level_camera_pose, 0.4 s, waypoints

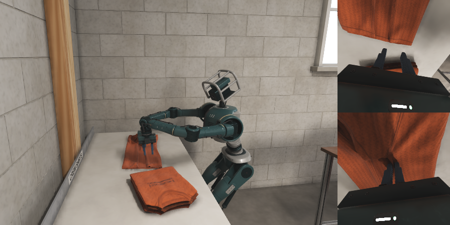R -196 708 1818, -6 100 -1, 99 6 10, 8. L -128 613 1449, 8 100 1, 99 -8 9, 38. Base. Camera 1527, 0 23 97, 100 0 0
R451677705494600499599506510008 L468653612508600501599492509038 B500500500

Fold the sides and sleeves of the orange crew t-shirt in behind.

R452677705494600499599506510000 B501500500
